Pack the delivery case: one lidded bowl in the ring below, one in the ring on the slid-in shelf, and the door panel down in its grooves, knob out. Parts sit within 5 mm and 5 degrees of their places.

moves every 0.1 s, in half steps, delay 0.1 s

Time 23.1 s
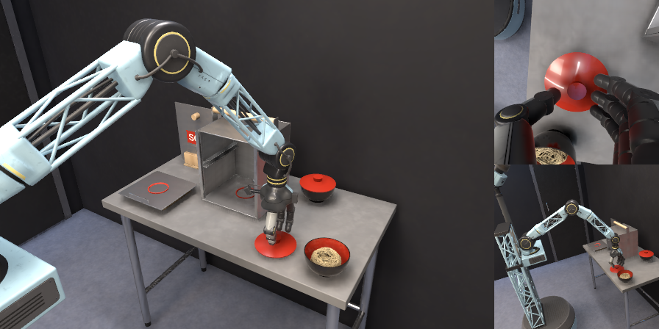C527 R518687502500600500537500593049t500462676i530535678m500534678r470535678e454535452

R500516500t500505500i500495500m500494500r500495500
Rt500505500i500495500m500494500r500495500
Rt500505500i500495500m500494500r500495500
Rt500505500i500495500m500494500r500495500
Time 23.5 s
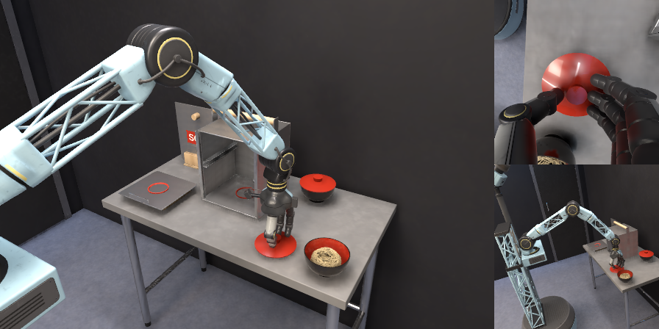C527 R518690502500600500537500593038t500467676i530530678m500528678r470530678e455538453

Rt500505500i500495500m500494500r500495500
Rt500501500i500495500m500499499r500495500
Ri500495500r500495500
Rt500500499i500495500r500495500
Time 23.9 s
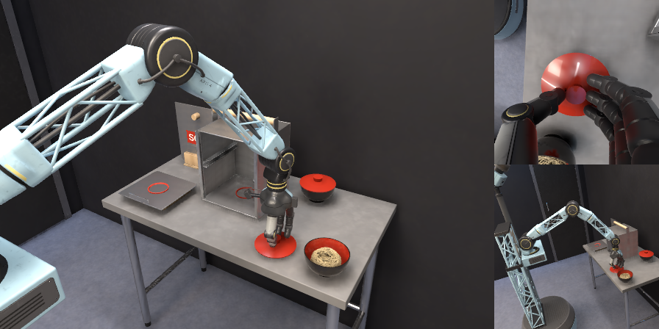C527 R518690502500600500537500593033t500469676i530524678m500526679r470524678e455538453

Ri500495500r500495500
Ri500495500m500499500r500495500
Ri500495500r500495500
Ri500495500r500495500
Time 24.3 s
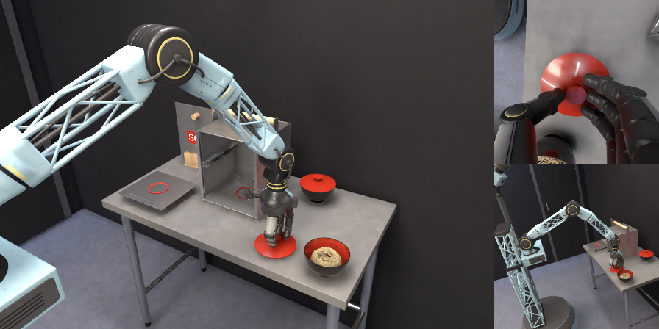C527 R518690502500600500537500593034t500469676i530518678m500526678r470518678e455538453

Ri500495500r500495500
Ri500495500r500495500
Ri500495500r500494500
Ri500495500r500494500
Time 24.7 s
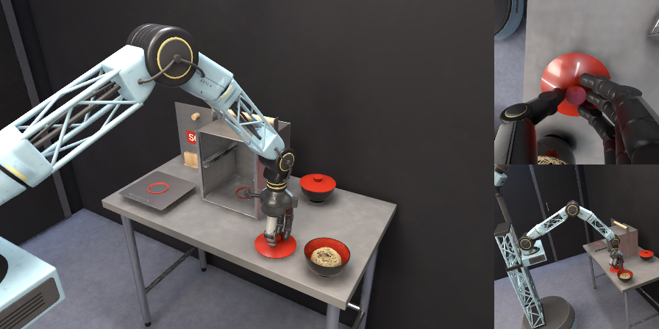C527 R518690502500600500537500593034t500469676i530512678m500526678r470512678e455538453

Ri500499500r500499500
Rt500504499i500499499m500497499r500499499
Rt500508498i500498498m500495498r500498498
Rt500510497i500497498m500494498r500497498
hold
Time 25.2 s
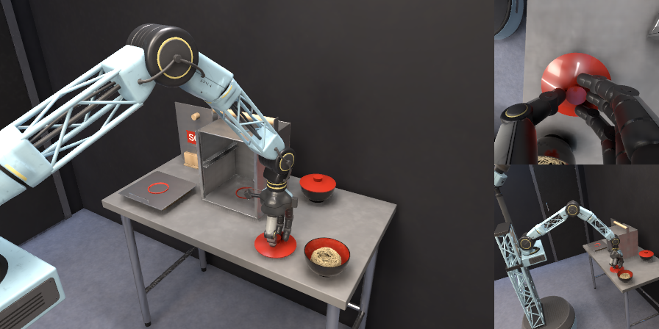C527 R518690502500600500537500593033t500470675i530509677m500526678r470508677e455538453

Rm500492498r500498499
R500496500i500499500
R500480500t500506499
R500462500m500491498
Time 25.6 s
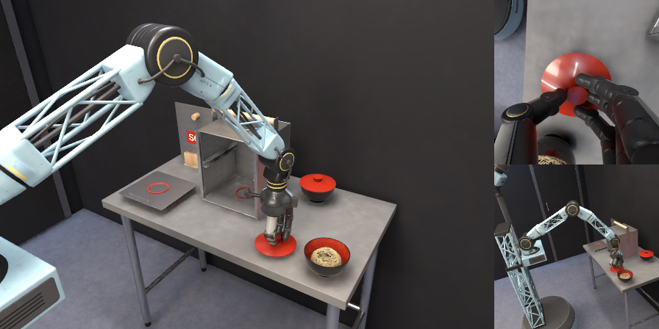C527 R518689502500600500537500593031t500472675i530507676m500527678r470506676e455537453

R503442497
R506432492
R519420485500504500500
R530416473500506500500
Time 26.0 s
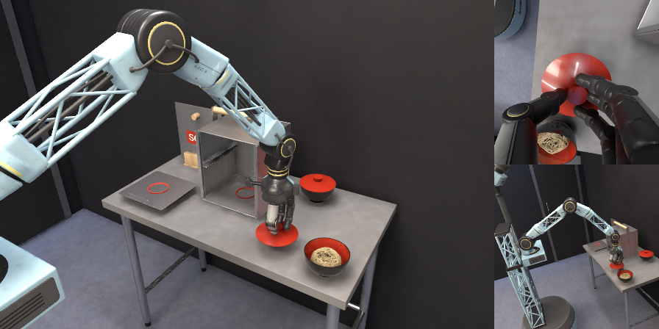C527 R519677501500600500537500593031t500472675i530506676m500527678r470505676e452530450

R548428461500510500500
R564446445498512501500
R573462437500514503500
R576468438501514502500
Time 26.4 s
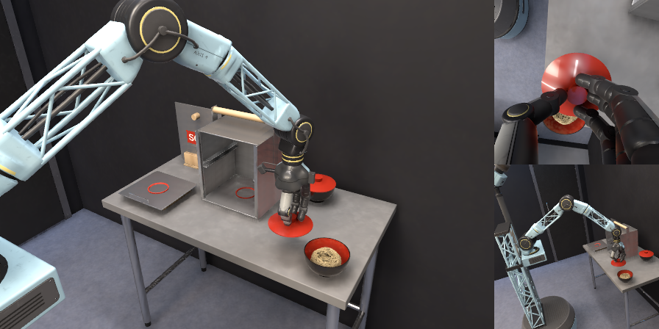C527 R530663492500600500544500590031t500473675i530506676m500527678r470505676e453523443

R577472436500510500500
R576476438500508500500
R568490441500506500500
R556506451500504500500
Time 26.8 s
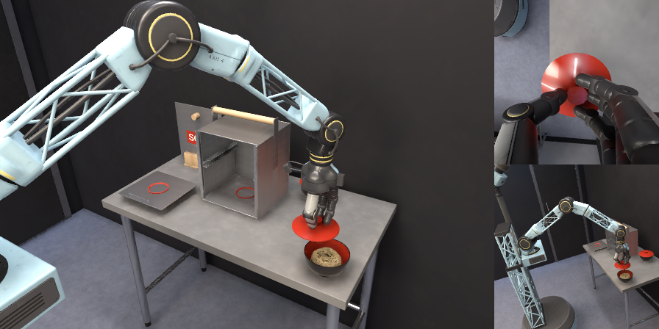C527 R547657478500600501551500586031t500473675i530506676m500527678r470505676e460525435

R534522472
R514528489499502498500
R500520497
R498506501
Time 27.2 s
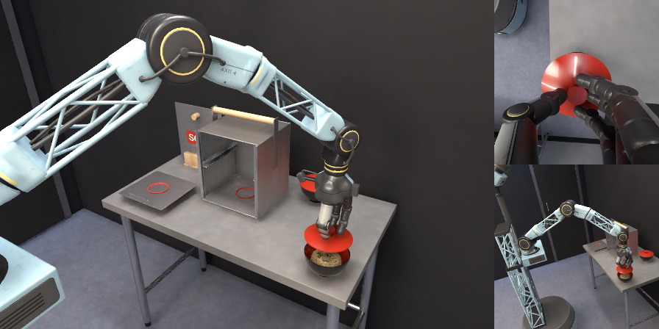C527 R553662473499600500552500585031t500473675i530506676m500527678r470505676e465530432

hold
hold
R500518500
R500538500t500507498i500499500m500490497r500499500
